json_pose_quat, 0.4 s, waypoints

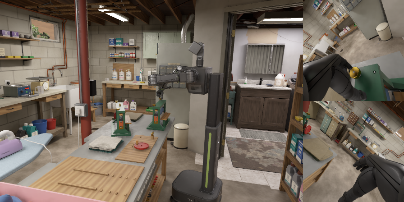R 543 -439 386, 14 13 -98, 93 32 17, 80, tips 13 -7 104, 17 86 105, 3 85 105, -11 86 102, -23 85 87. L 470 -75 241, 0 0 -100, -71 71 0, 39, tips 12 -2 105, 10 -70 106, 5 -36 62, -9 -34 55, -18 -33 50. Base. Camera -487 1894 667, 47 -86 -20, -88 -48 2
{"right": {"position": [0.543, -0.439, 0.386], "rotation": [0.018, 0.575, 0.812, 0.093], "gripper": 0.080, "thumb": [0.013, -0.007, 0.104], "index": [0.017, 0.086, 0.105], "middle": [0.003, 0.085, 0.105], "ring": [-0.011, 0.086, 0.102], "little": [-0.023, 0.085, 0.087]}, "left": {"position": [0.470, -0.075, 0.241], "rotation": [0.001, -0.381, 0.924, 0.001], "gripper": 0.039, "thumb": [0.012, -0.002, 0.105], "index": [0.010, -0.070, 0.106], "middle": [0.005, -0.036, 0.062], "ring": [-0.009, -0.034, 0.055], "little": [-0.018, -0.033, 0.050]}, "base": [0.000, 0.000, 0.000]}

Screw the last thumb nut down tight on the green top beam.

{"right": {"position": [0.543, -0.438, 0.387], "rotation": [0.018, 0.575, 0.813, 0.093], "gripper": 0.081, "thumb": [0.013, -0.008, 0.104], "middle": [0.003, 0.086, 0.105], "ring": [-0.011, 0.087, 0.102]}, "left": {"position": [0.472, -0.078, 0.260], "rotation": [0.000, -0.379, 0.925, 0.001], "gripper": 0.035, "thumb": [0.013, -0.006, 0.105], "index": [0.013, -0.068, 0.105], "middle": [0.005, -0.037, 0.062]}}
